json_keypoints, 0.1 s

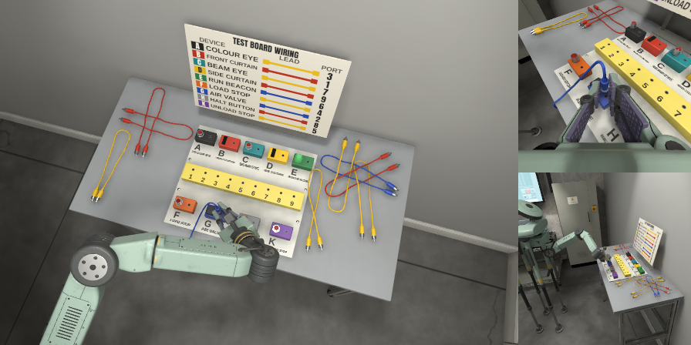R 800 -144 954, 37 71 -60, 88 -47 -1, 13. Base. Camera 610 -362 2020, 30 15 -94, 43 -90 -1
{"arm": {"points": [755.3, -228.9, 1026.6, 785.5, -136.4, 954.5, 814.6, -151.9, 954.3]}, "base": [0.0, 0.0, 0.000]}

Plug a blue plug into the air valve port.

{"arm": {"points": [755.3, -228.9, 1026.7, 787.6, -137.5, 954.6, 812.5, -150.8, 954.4]}}
